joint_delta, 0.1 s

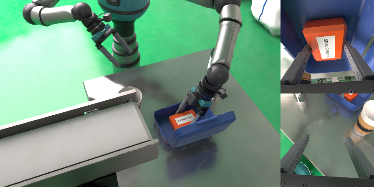R joints 62 25 -71 128 -115 62 11, 286 147 129, 6 75 -66, 100 -9 0, 80. L joints -51 101 24 80 128 -51 -64, 401 447 25, 30 -29 -91, 71 71 1, 70. Torso joints 184. Camera 1006 556 883, -59 -27 -76, -42 91 0

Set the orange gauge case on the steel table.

R500500500501500500500500 L537488494510475476520496
